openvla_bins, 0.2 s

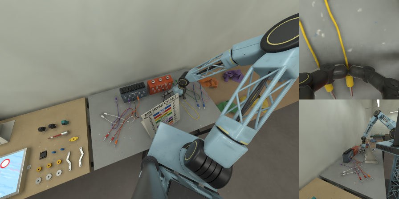R 257 -23 980, -3 47 88, -97 18 -14, 1, tips 0 -15 159, 30 125 157, 0 9 161, -30 125 156. Camera 866, 0 -46 -89

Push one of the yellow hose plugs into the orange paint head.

126 123 115 128 128 128 0 128 131 127 128 124 131 128 125 127 128 124 131
